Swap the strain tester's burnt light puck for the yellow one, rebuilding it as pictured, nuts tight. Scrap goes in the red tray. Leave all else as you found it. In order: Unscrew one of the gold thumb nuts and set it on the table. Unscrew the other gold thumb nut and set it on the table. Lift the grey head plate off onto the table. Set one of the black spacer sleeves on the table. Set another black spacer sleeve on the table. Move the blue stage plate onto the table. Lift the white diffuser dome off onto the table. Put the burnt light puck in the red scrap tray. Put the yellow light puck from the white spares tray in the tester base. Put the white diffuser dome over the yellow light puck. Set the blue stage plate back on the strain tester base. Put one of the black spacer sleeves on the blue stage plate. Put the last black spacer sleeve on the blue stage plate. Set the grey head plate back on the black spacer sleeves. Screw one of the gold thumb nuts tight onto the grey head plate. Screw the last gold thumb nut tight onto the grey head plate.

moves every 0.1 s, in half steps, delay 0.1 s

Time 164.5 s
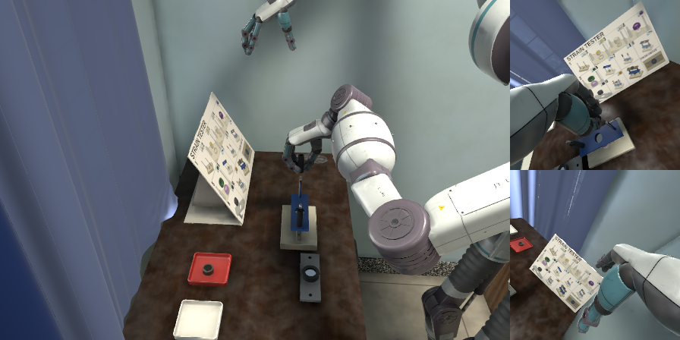C536 R510626590500600500401500484119t521486652i530630654m506630655e614495574 L531692519498600500600502493006t522455653i534429654m509429654e568651402

L502510506
L502510506
L501510504
L501510504
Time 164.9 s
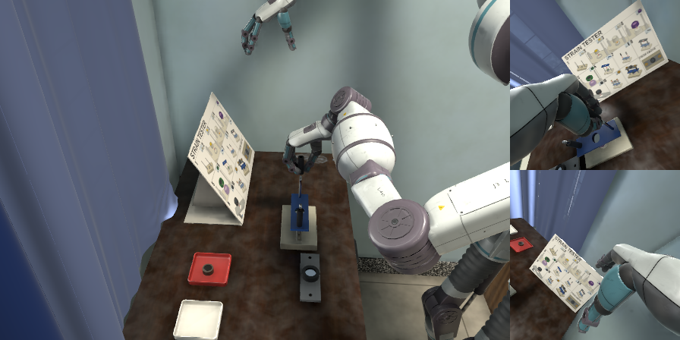C536 R510626590500600500401500484119t521486652i530630654m506630655e614495574 L531694520498600500600502493006t522455653i534429654m509429654e569652403

L501510502
L501512502
L500512500
L500512500
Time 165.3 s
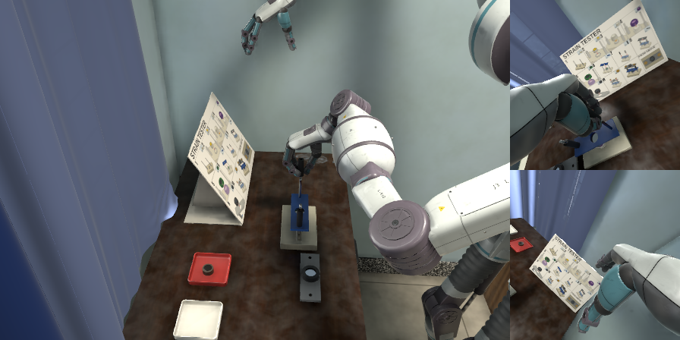C536 R510626590500600500401500484119t521486652i530630654m506630655e614495574 L531697520498600499600502493006t522455653i534429654m509429654e570653403

L500510500
L500510500
L500510500
L500512500
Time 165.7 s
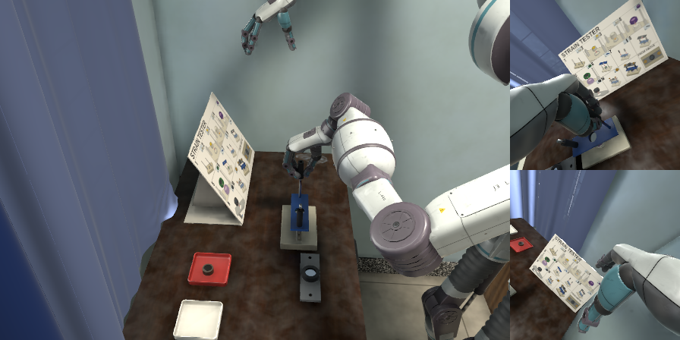C536 R510626590500600500401500484119t521486652i530630654m506630655e614495574 L531699520498600500600502493006t522455653i534429654m509429654e570654403

L500510500m499508496
Le498494499
hold
hold
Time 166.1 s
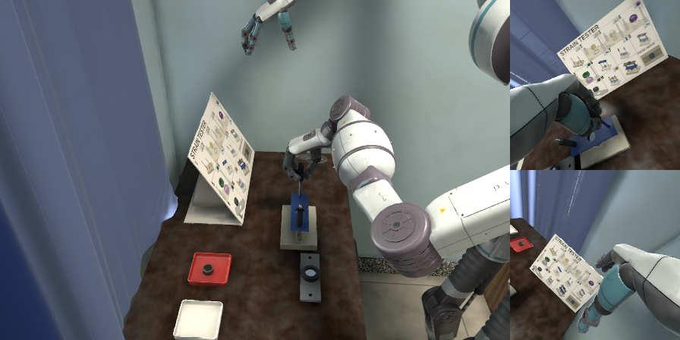C536 R510626590500600500401500484119t521486652i530630654m506630655e614495574 L531701520498600500600502493006t522455653i534429654m508429654e571655403

hold
Lm500506497
hold
hold
L500514500
